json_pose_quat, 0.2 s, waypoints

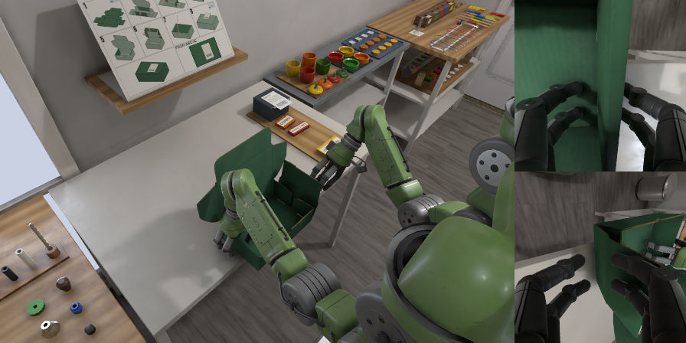R 458 -193 909, 13 58 -80, -2 81 58, 30, tips 18 -26 145, 18 21 145, -18 21 145, -18 -21 145. L 525 110 820, 1 8 -100, 0 100 8, 45, tips 18 30 147, 18 -30 146, -18 -31 147, -18 30 147. Base. Camera 114 461 1703, 47 -50 -72, -71 -71 3
{"right": {"position": [0.458, -0.193, 0.909], "rotation": [0.067, 0.012, 0.949, 0.306], "gripper": 0.030, "thumb": [0.018, -0.026, 0.145], "index": [0.018, 0.021, 0.145], "middle": [-0.018, 0.021, 0.145], "ring": [-0.018, -0.021, 0.145]}, "left": {"position": [0.525, 0.110, 0.820], "rotation": [0.004, 0.002, 0.999, 0.039], "gripper": 0.045, "thumb": [0.018, 0.030, 0.147], "index": [0.018, -0.030, 0.146], "middle": [-0.018, -0.031, 0.147], "ring": [-0.018, 0.030, 0.147]}, "base": [0.000, 0.000, 0.000]}

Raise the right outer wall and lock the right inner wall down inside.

{"right": {"position": [0.460, -0.162, 0.909], "rotation": [0.067, 0.010, 0.957, 0.282], "gripper": 0.049, "thumb": [0.018, -0.028, 0.146], "index": [0.018, 0.038, 0.147], "middle": [-0.018, 0.028, 0.147], "ring": [-0.018, -0.028, 0.146]}, "left": {"position": [0.521, 0.111, 0.804], "rotation": [0.002, 0.001, 0.999, 0.052], "gripper": 0.059, "index": [0.018, -0.043, 0.150], "middle": [-0.018, -0.043, 0.149]}}
